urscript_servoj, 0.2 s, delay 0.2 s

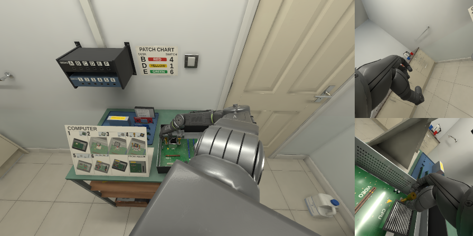R joints -13 64 -16 81 99 -27 -49, 396 -461 81, 1 2 -100, 92 39 2, 20, tips 13 23 105, 20 56 105, 6 56 105, -8 34 54, -18 33 49. L joints 13 53 -8 126 29 -64 27, 529 300 378, 41 8 -91, -90 15 -40, 28, tips 13 -11 91, 13 -67 92, 5 -36 62, -8 -34 55, -18 -33 50. Torso joints 922. Base. Head -60 46. Camera 92 -71 773, 35 -61 -72, -87 -50 0
servoj([-0.2231, 1.1172, -0.2858, 1.4214, 1.7239, -0.4777, -0.8517]) # right
rq_move(190) # right
set_thumb([0.013, 0.023, 0.105]) # right
set_index([0.020, 0.056, 0.105]) # right
set_middle([0.006, 0.056, 0.105]) # right
set_ring([-0.008, 0.034, 0.054]) # right
set_little([-0.018, 0.033, 0.049]) # right
servoj([0.2236, 0.9318, -0.1393, 2.2070, 0.5091, -1.1227, 0.4633]) # left
rq_move(167) # left
set_thumb([0.013, -0.011, 0.091]) # left
set_index([0.013, -0.067, 0.092]) # left
set_middle([0.005, -0.036, 0.062]) # left
set_ring([-0.008, -0.034, 0.055]) # left
set_little([-0.018, -0.033, 0.050]) # left
set_torso([0.922])
set_base([0.000, 0.000, 0.0000])
set_head([-1.0508, 0.7986])

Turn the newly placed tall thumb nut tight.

servoj([-0.2234, 1.1171, -0.2843, 1.4214, 1.7253, -0.4795, -0.8531]) # right
rq_move(218) # right
set_thumb([0.013, 0.028, 0.105]) # right
set_index([0.020, 0.051, 0.105]) # right
set_middle([0.006, 0.051, 0.105]) # right
set_ring([-0.008, 0.034, 0.056]) # right
set_little([-0.018, 0.033, 0.050]) # right
servoj([0.2245, 0.9316, -0.1398, 2.2064, 0.5095, -1.1231, 0.4631]) # left
rq_move(165) # left
set_base([0.000, 0.000, 0.0003])
set_head([-1.0489, 0.7990])
